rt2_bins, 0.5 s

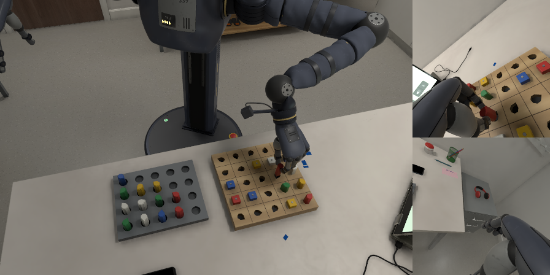R 475 -294 1062, 0 0 -100, 100 0 0, 96, tips 15 -12 123, 21 106 124, 4 106 125, -13 107 122, -28 104 102. L 428 415 813, 0 0 -100, -77 -64 0, 4, tips 15 -33 124, 16 -60 125, 7 -45 63, -10 -44 56, -22 -42 50. Camera 944 346 1526, -60 -18 -78, -30 96 1

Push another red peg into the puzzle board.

0 128 128 128 128 128 128 0 128 128 128 128 128 128 128 128 128 128 128 128 128 128 128 129 128 123 131 123 131 255 128 128 128 128 128 128 128 128 128 128 128 128 128 128 128
